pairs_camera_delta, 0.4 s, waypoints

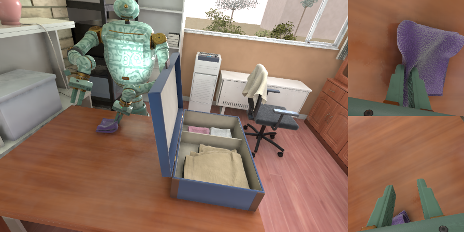R -516 -75 963, -26 97 1, -93 -25 27, 34. L -358 31 1153, -45 82 35, -89 -41 -19, 8. Base. Camera 709, 9 -85 -52

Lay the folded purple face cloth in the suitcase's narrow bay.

R: position x=+0 y=+0 z=+0 | L: position x=+10 y=-96 z=-54 rotation rx=-0.1 ry=+5.5 rz=-9.2 grip=-4 | base forward=+0 left=+0 turn_left=+0.0
